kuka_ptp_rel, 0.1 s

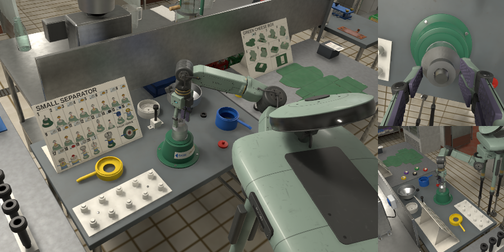R joints 29 111 -75 96 -67 101 35, 669 197 199, 0 0 -100, 61 -79 0, 55. Torso joints 607. Base. Camera -403 522 1130, 72 -25 -65, -26 -96 8

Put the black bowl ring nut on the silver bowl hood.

PTP_REL {A1 -0.17, A2 0.76, A3 0.61, A4 -1.21, A5 0.62, A6 0.89, A7 -0.56}
